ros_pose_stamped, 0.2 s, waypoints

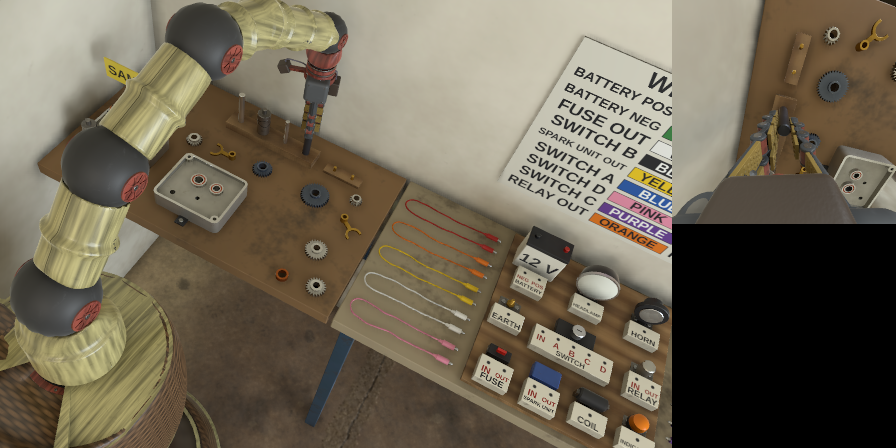R 743 -42 114, -1 0 -100, -93 -38 1, 17. Base. Camera -192 -467 1169, 56 18 -81, 50 -85 16
pose: {position: {x: 0.7431, y: -0.0420, z: 0.1137}, orientation: {x: 0.830, y: -0.558, z: -0.001, w: 0.003}}
gripper: {position: 0.0173}
base: {forward: 0.0000, left: 0.0000, turn_left: 0.000}

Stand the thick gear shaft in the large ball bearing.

pose: {position: {x: 0.6905, y: -0.0103, z: 0.1674}, orientation: {x: 0.834, y: -0.552, z: 0.000, w: 0.000}}
gripper: {position: 0.0000}
base: {forward: 0.0004, left: 0.0000, turn_left: 0.000}
